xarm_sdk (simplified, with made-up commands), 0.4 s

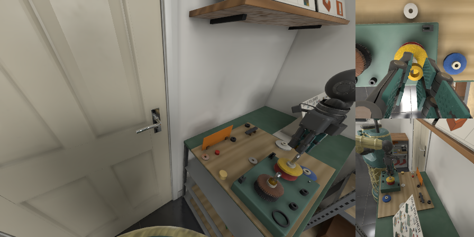R 643 -175 226, 1 1 -100, 70 -71 0, 18. Camera 125 47 562, 70 45 -56, 54 -84 0
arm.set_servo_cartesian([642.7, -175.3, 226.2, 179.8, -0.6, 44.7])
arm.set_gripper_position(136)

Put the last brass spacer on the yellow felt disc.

arm.set_servo_cartesian([638.8, -178.8, 224.5, 179.9, -0.3, 44.7])
arm.set_gripper_position(0)
